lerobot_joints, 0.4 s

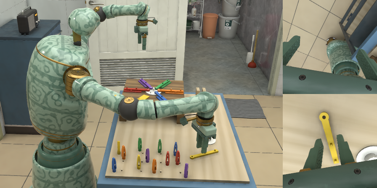R joints 99 58 -70 51 -143 122 120, 586 -562 53, 0 1 -100, -16 99 1, 28. L joints 145 50 -111 94 157 -122 84, 526 298 216, -1 0 -100, 0 -100 0, 110. Torso joints 184. Base. Camera 99 -1628 864, 19 87 -44, 98 -21 1
{"right_j1.pos": 98.8, "right_j2.pos": 57.9, "right_j3.pos": -70.1, "right_j4.pos": 50.6, "right_j5.pos": -143.1, "right_j6.pos": 121.7, "right_j7.pos": 120.1, "right_grip.pos": 25, "left_j1.pos": 145.0, "left_j2.pos": 50.4, "left_j3.pos": -110.8, "left_j4.pos": 94.4, "left_j5.pos": 157.2, "left_j6.pos": -122.5, "left_j7.pos": 83.8, "left_grip.pos": 100, "t1.pos": 184.1, "forward.pos": 0.0, "left.pos": 0.0, "turn_left.pos": 0.0}

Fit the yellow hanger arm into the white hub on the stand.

{"right_j1.pos": 97.8, "right_j2.pos": 57.9, "right_j3.pos": -69.5, "right_j4.pos": 50.7, "right_j5.pos": -142.8, "right_j6.pos": 120.4, "right_j7.pos": 120.9, "right_grip.pos": 25, "left_j1.pos": 145.0, "left_j2.pos": 50.4, "left_j3.pos": -110.8, "left_j4.pos": 94.4, "left_j5.pos": 157.2, "left_j6.pos": -122.5, "left_j7.pos": 83.8, "left_grip.pos": 100, "t1.pos": 184.1, "forward.pos": 0.0, "left.pos": 0.0, "turn_left.pos": 0.0}
